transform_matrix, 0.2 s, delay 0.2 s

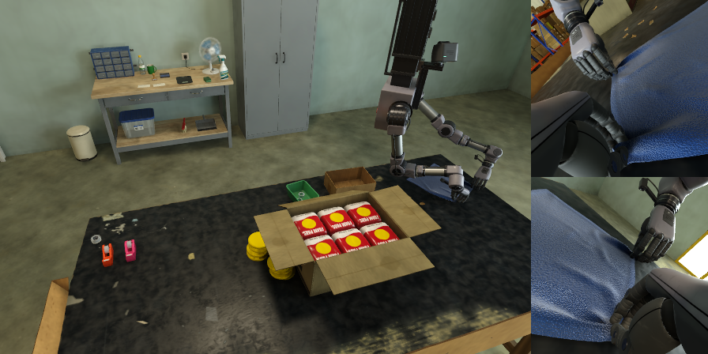R 464 -124 15, -1 7 -100, 54 84 5, 0, tips 17 47 118, 22 61 124, 5 61 124, -12 59 122, -31 60 110. L 574 80 14, -1 -5 -100, 28 96 -5, 0, tips 17 -48 118, 22 -61 124, 5 -61 124, -12 -59 122, -31 -60 110. Base. Camera 134 -2075 1340, -35 73 -59, 90 44 0
right matrix: -0.841 0.541 -0.013 0.464 0.539 0.839 0.071 -0.124 0.049 0.052 -0.997 0.015; gripper: 0.000; thumb: 0.017 0.047 0.118; index: 0.022 0.061 0.124; middle: 0.005 0.061 0.124; ring: -0.012 0.059 0.122; little: -0.031 0.060 0.110
left matrix: -0.959 0.283 -0.014 0.574 0.283 0.958 -0.050 0.080 0.000 -0.052 -0.999 0.014; gripper: 0.000; thumb: 0.017 -0.048 0.118; index: 0.022 -0.061 0.124; middle: 0.005 -0.061 0.124; ring: -0.012 -0.059 0.122; little: -0.031 -0.060 0.110
base: 0.000 0.000 0.000

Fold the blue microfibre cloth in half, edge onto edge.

right matrix: -0.840 0.542 -0.018 0.463 0.539 0.839 0.067 -0.123 0.052 0.046 -0.998 0.012; thumb: 0.020 0.072 0.105; index: 0.020 0.037 0.115; middle: 0.005 0.049 0.120; ring: -0.012 0.054 0.122; little: -0.030 0.055 0.110
left matrix: -0.960 0.281 -0.014 0.572 0.282 0.958 -0.048 0.078 0.000 -0.050 -0.999 0.011; thumb: 0.020 -0.072 0.105; index: 0.020 -0.038 0.115; middle: 0.005 -0.049 0.120; ring: -0.012 -0.055 0.122; little: -0.030 -0.056 0.110
